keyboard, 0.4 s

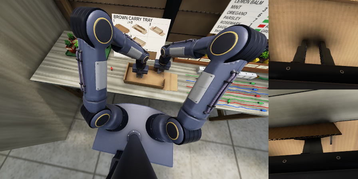R 202 626 421, 0 100 -1, 98 0 -19, 0. L 43 628 385, -1 100 -2, 99 0 -17, 26. Base. Camera 643, 0 92 39, 100 0 0

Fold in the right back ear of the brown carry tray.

R> w3
